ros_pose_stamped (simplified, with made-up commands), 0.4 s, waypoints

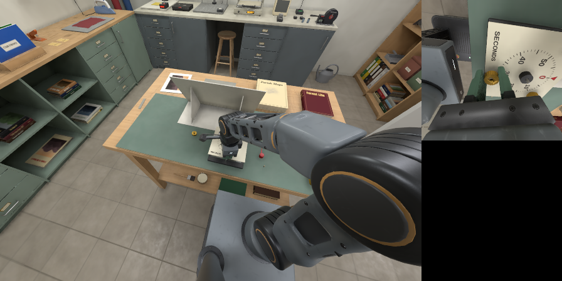R 312 189 104, 0 0 -100, 96 29 0, 26. Camera 9 184 630, 55 14 -83, 25 -97 0
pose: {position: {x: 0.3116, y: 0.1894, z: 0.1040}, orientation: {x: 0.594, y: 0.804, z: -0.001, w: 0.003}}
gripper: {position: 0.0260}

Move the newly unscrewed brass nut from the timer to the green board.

pose: {position: {x: 0.3115, y: 0.1895, z: 0.1040}, orientation: {x: 0.259, y: 0.966, z: -0.002, w: 0.001}}
gripper: {position: 0.0206}
